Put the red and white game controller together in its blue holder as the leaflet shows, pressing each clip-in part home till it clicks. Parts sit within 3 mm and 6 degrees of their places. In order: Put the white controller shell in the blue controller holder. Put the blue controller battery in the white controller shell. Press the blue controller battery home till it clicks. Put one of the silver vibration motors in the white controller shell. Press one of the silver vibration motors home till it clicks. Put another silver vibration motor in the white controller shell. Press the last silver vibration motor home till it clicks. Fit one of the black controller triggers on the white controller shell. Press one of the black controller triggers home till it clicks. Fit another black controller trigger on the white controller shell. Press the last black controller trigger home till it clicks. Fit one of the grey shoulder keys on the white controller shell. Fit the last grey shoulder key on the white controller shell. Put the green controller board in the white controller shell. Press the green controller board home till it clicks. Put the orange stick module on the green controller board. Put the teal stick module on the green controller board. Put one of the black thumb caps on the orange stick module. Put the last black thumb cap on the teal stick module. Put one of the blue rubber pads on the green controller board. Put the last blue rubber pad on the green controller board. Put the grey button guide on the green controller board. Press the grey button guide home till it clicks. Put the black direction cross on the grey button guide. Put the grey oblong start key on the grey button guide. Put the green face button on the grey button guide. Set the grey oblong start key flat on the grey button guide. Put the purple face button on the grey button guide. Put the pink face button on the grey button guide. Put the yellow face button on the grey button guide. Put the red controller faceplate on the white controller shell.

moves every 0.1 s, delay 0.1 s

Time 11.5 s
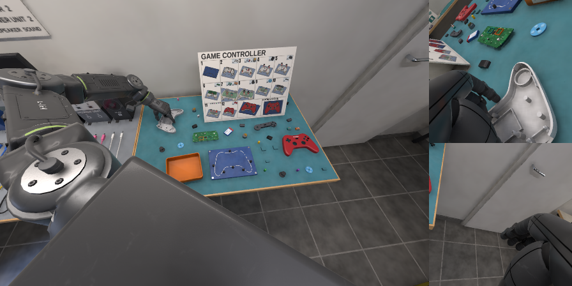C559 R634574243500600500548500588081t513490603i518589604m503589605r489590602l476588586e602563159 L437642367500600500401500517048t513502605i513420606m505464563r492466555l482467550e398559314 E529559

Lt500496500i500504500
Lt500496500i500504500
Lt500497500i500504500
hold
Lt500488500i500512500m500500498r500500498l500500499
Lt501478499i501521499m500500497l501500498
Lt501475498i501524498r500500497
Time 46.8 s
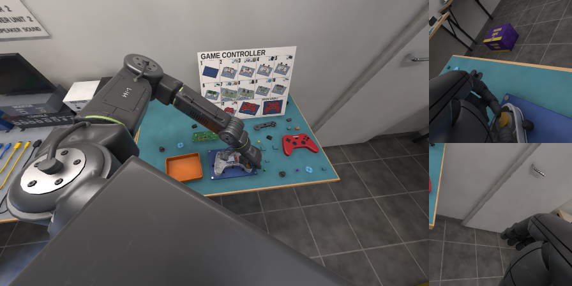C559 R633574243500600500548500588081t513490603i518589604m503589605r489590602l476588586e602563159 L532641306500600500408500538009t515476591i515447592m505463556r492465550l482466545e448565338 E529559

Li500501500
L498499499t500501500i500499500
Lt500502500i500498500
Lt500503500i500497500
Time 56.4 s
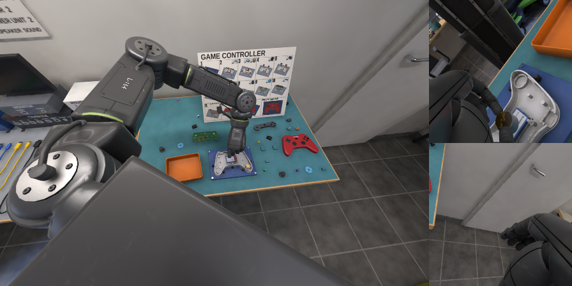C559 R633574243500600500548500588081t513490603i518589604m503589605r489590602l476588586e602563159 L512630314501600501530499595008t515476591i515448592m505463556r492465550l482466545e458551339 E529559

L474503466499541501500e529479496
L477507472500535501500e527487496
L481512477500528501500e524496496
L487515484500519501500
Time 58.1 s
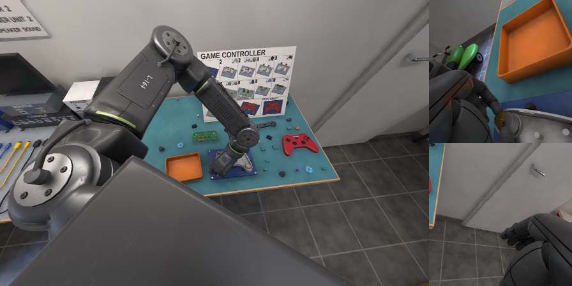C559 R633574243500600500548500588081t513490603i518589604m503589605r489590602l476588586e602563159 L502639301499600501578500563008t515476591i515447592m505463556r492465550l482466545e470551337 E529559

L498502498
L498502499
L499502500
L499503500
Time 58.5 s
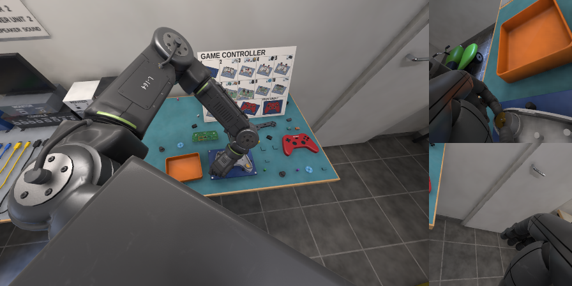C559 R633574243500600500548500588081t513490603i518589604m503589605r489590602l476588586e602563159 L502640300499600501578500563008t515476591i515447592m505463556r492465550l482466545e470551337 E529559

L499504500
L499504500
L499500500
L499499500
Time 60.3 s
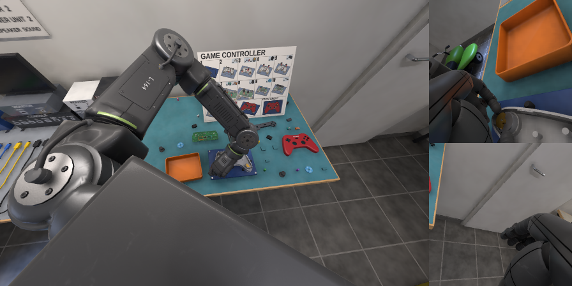C559 R633574243500600500548500588081t513490603i518589604m503589605r489590602l476588586e602563159 L502640301499600501578500563015t514481591i515443591m505463556r492465550l482466545e470552337 E529559

hold
L499496500
L498494499i499500500m500500503r500500502l500501502
L496492498m500500504r500501503l500502502
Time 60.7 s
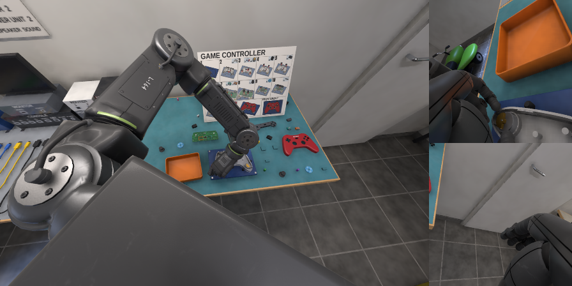C559 R633574243500600500548500588081t513490603i518589604m503589605r489590602l476588586e602563159 L502639301499600501578500563016t514481591i515441591m505463557r492465551l482466545e470551337 E529559

L493492496m500500505l500502503
L491495495499500499500r500501502
L490498494m500500502r500500502
L492502495m500500501l501500501
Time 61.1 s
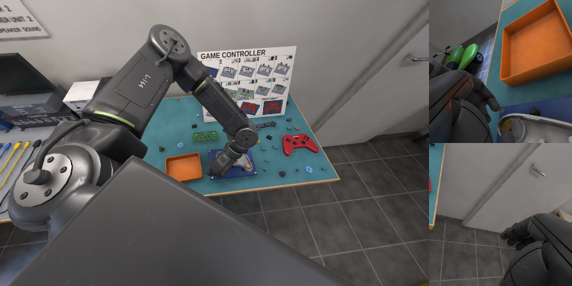C559 R633574243500600500548500588081t513490603i518589604m503589605r489590602l476588586e602563159 L500638299500600501578500563016t514481591i514441591m505463561r492467554l482468548e467550338 E529559

L495505497
L497506499r500500501
L498507500l500499501
hold
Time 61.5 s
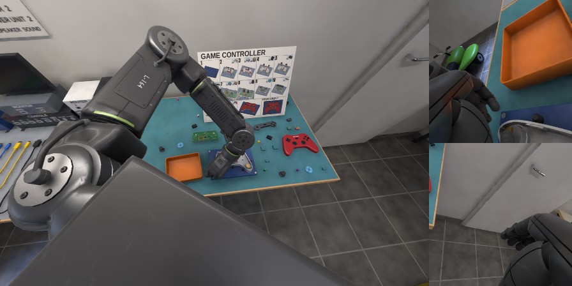C559 R633574243500600500548500588081t513490603i518589604m503589605r489590602l476588586e602563159 L499639299500600500578500563016t514480590i514441591m505463562r492466555l483468549e467551338 E529559

Lt499500501
hold
L498503499
hold
Lt500500502
L498502499t500500503
L498499499
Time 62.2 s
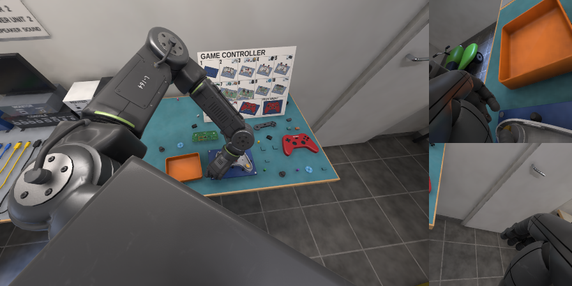C559 R633574243500600500548500588081t513490603i518589604m503589605r489590602l476588586e601563159 L499639299501600500578499563015t514480589i514441591m505463562r492466555l482467550e467551338 E529559

L497494501500499500500t499501503
L495488506500496500500
L492484515500490500500e479488502
L486485528499482500500t500500499e463486503
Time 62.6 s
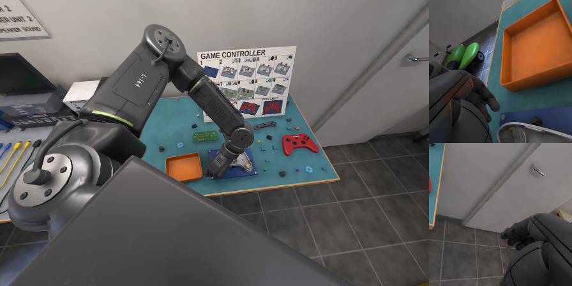C559 R633574243500600500548500588081t513490603i518589604m503589605r489590602l476588586e602563159 L498636301501600500575499566016t513481592i514441591m505463562r492466555l482467550e463549338 E529559

L481490540499474500500t501499499
L477496549500469500500
L475500554500466500500
L474502556500464500500t500500499e452504495
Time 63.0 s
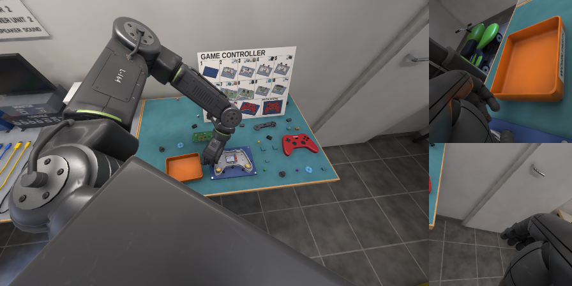C559 R633574243500600500548500588081t513490603i518589604m503589605r489590602l476588586e602563159 L492634315501600500550500587015t514480591i514441591m505463562r492466555l482467550e447548338 E529559

L474502556500464500500e457503493
L474502556501464500500
L474502556501464500500
L474502556501464501500
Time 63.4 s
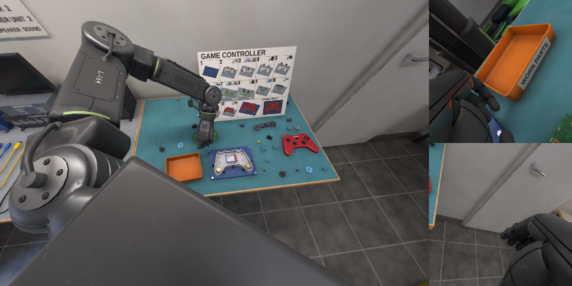C559 R633574243500600500548500588081t513490603i518589604m503589605r489590602l476588586e602563159 L484635334501600500510500599015t514480590i514441591m505463562r492466555l482467550e433549336 E529559

L474502555500465501500
L476503551500468500500e487508496
L479504545501471500500e489510497
Re501500502 L483506537501476500500e492513497
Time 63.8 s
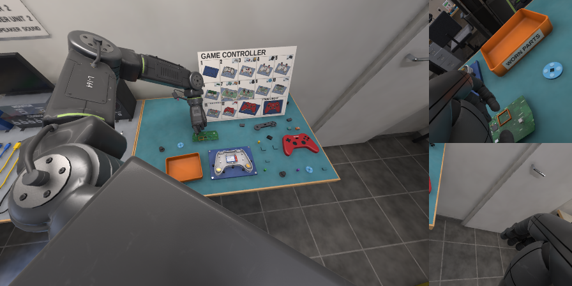C559 R633573243500600500548500588081t513490603i518589604m503589605r489590602l476588586e602563159 L476636351500600499473501596015t514480590i514441591m505463562r492466555l482467550e427552334 E529559

L487508528501481500500
L492509518501488500500
L495509510501493500500
hold
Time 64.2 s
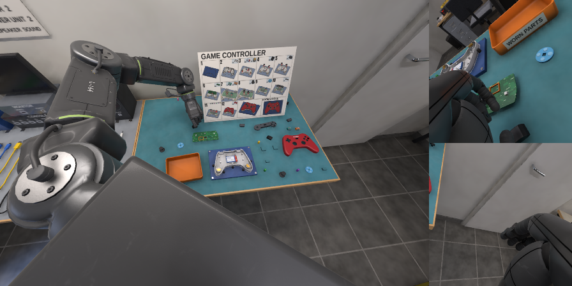C559 R633574243500600500548500588081t513490603i518589604m503589605r489590602l476588586e602564159 L473639359500600499456501590015t514480590i514441591m505463562r492466555l482467550e426556333 E529559

hold
hold
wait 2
L499504499
L499509499
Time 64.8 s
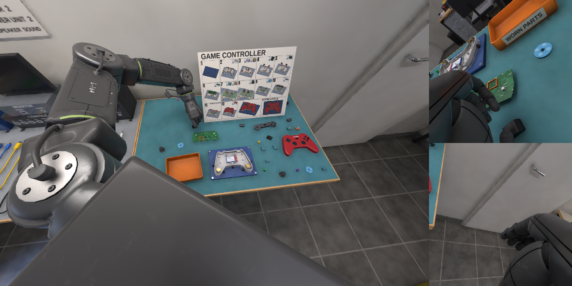C559 R633574243500600500548500588081t513490603i518589604m503589605r489590602l476588586e602564159 L472640359500600500455500589015t514480590i514441591m505463562r492466555l482467550e426557333 E529559

L500514499
L500516499500499500500
L500514499
L499510499
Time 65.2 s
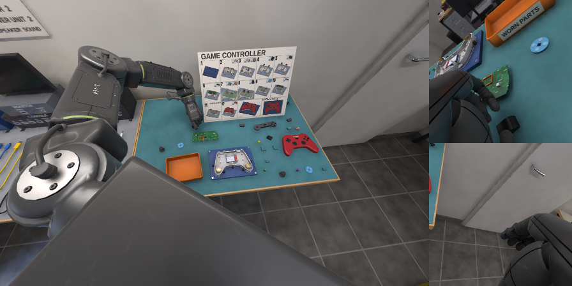C559 R633574243500600500548500588081t513490603i518589604m503589605r489590602l476588586e602564159 L473644359500600500455500589015t514480590i514441591m505463562r492466555l482467550e428560334 E529559

hold
L499502499
hold
hold
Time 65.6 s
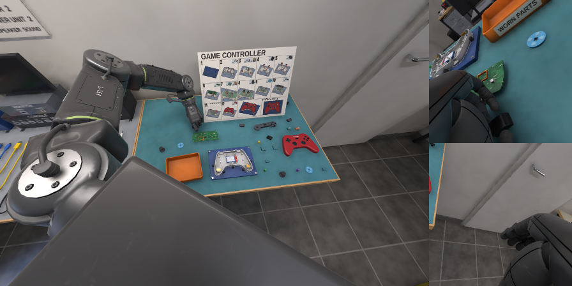C559 R633574243500600500548500588081t513490603i518589604m503589605r489590602l476588586e602564159 L472646359500600500455500589015t514480590i514441591m505463562r492466555l482467550e428560334 E529559

Lt500498500i500503500
L500501499t501495500i501505500
hold
L499501500t500497500i500505500
Li500505500
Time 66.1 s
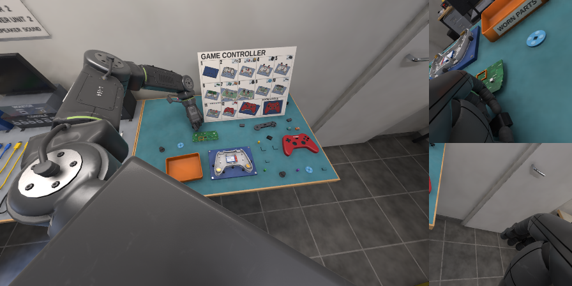C559 R633574243500600500548500588081t513490603i518589604m503589605r489590602l476588586e602564159 L473647359500600500455500589008t515476590i515446592m505463562r492466555l482467550e428561334 E529559

Lt500499500i501505500
Lt500498500i501505500
L500500499t500501500i500501500
L500501499t500498499i500502498m500500498r500500498l500500499
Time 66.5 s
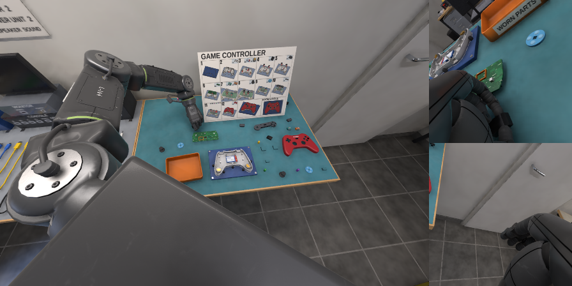C559 R633574243500600500548500588081t513490603i518589604m503589605r489590602l476588586e602564159 L472647359500600500455500589006t514475591i515450592m505463562r492466555l482467550e428561334 E529559

Lm500500497l500500498
Lt501496499i501503499r500500497
Lm500500497l501500498
Lr500500498l501500498
Lt500497499i500503499m500500497r500500498
hold
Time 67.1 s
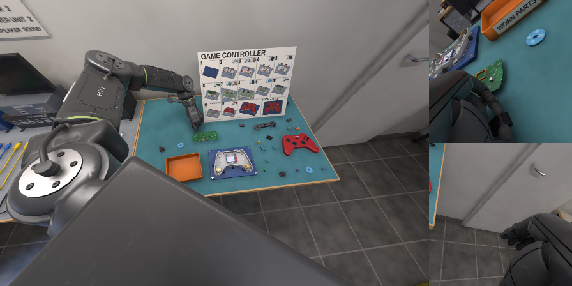C559 R633574243500600500548500588081t513490603i518589604m503589605r489590602l476588586e602564159 L473647359500600500455500589006t515475590i516450592m505463557r492466551l483467546e428561334 E529559

L499498499
L499495499
L500488498500502500500r500499499l500499499
L501479497500505500500
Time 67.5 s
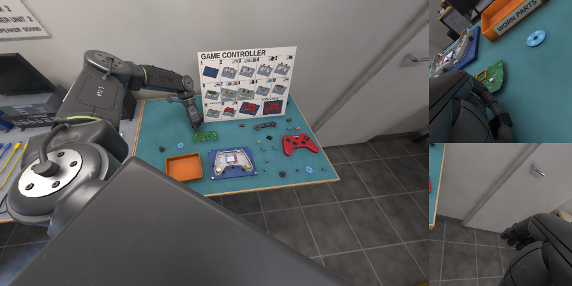C559 R633574243500600500548500588081t513490603i518589604m503589605r489590602l476588586e602564159 L473645359500600500456500590005t515475590i515450592m505463556r492466550l483467546e428560334 E529559

L506475492500512500500
L512476484500522500500
L519481478500532500500e518487507
L523487473500539500500e528489510
